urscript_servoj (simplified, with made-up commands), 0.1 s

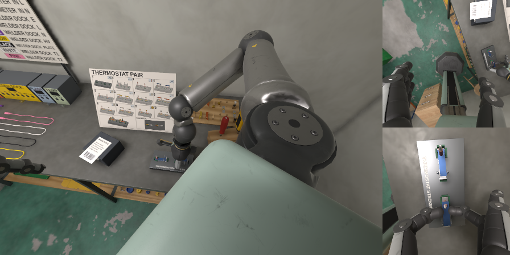R joints 90 67 -121 139 -63 -30 -145, 332 -270 44, 15 4 -99, 51 -86 4, 7, tips 0 -13 129, 23 91 139, 0 11 131, -23 89 140. L joints 147 28 -110 120 -71 47 -89, 398 102 403, 0 0 -100, 0 -100 0, 126, tips 0 76 145, 23 -74 147, 0 -74 147, -23 -74 147. Torso joints 773. Base. Head -52 52. Camera 100 -61 672, 38 -48 -79, -79 -62 0
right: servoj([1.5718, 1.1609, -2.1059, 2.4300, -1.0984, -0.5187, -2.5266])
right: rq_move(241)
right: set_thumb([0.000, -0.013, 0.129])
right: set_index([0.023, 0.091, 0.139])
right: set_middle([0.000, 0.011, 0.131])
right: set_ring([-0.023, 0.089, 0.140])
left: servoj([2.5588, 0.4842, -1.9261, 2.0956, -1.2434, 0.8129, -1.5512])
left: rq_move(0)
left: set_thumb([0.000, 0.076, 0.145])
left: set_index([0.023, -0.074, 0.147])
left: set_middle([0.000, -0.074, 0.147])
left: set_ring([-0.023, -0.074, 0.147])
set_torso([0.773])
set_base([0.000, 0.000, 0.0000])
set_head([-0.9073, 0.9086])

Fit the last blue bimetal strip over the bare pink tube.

right: servoj([1.5380, 1.2985, -2.1065, 2.4433, -0.9588, -0.5401, -2.7243])
right: rq_move(255)
right: set_thumb([0.000, -0.011, 0.127])
right: set_index([0.023, 0.094, 0.136])
right: set_middle([0.000, 0.007, 0.129])
right: set_ring([-0.023, 0.093, 0.137])
left: servoj([2.5586, 0.4832, -1.9262, 2.0952, -1.2436, 0.8127, -1.5510])
set_base([0.000, 0.000, 0.0003])
